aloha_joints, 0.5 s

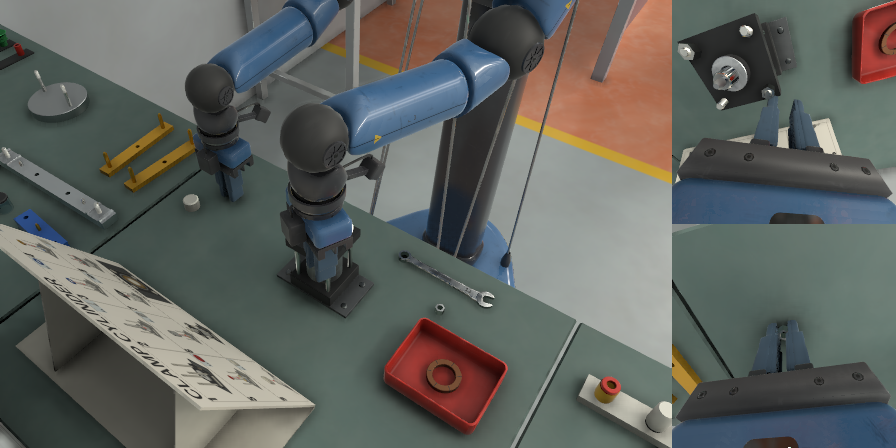R joints 1 9 78 0 -88 0, 490 -221 864, -1 0 -100, 2 100 0, 12. L joints -15 31 66 0 -98 -11, 602 78 980, 0 0 -100, 44 90 0, 18. Torso joints 827. Base. Camera 977 389 1599, -54 -41 -74, -59 80 -1
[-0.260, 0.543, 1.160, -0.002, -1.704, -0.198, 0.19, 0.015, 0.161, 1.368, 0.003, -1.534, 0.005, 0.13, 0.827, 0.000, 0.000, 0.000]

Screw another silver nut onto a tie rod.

[-0.289, 0.484, 1.259, 0.001, -1.740, -0.167, 0.19, 0.014, 0.160, 1.366, 0.002, -1.529, 0.006, 0.00, 0.826, 0.000, 0.000, 0.000]
